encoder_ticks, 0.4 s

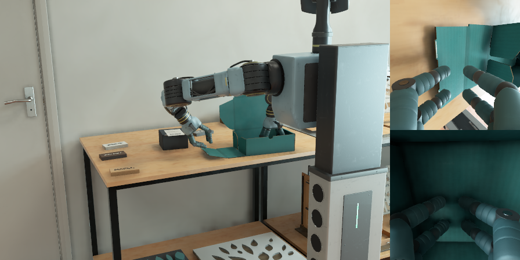R joints 65 22 -80 78 64 -85 -30, 517 -84 16, 5 -2 -100, 7 100 -2, 16, tips 19 -20 129, 19 12 128, -19 16 129, -19 -16 130. L joints 74 52 -92 70 -55 67 -89, 527 234 58, -4 -61 -79, -5 -79 61, 15, tips 19 18 131, 19 -14 130, -19 -13 130, -19 18 131. Torso joints 689. Base. Camera -1175 868 545, 92 -32 -23, -33 -94 -3
2789,2300,1135,2940,2779,1085,1701,16,19,-20,129,19,12,128,-19,16,129,-19,-16,130,2890,2640,999,2844,1426,2812,1035,15,19,18,131,19,-14,130,-19,-13,130,-19,18,131,689,0,0,2048

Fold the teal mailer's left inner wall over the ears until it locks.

2774,2303,1129,2940,2765,1114,1707,15,19,-18,130,19,15,129,-19,14,129,-19,-14,129,2875,2623,989,2813,1407,2804,1021,20,19,19,132,19,-18,131,-19,-17,131,-19,18,131,688,0,0,2048
